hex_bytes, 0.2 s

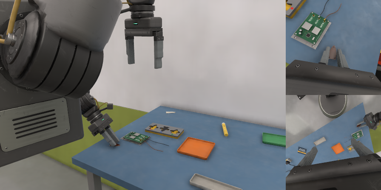R -1 99 655, 0 100 0, -64 0 77, 110. L -137 473 873, 59 79 -20, -32 0 -95, 24. Base. Camera 488, -1 29 96, 100 3 0

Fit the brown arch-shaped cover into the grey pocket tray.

8008008008008008000007FF80080080080B800CE2800800800
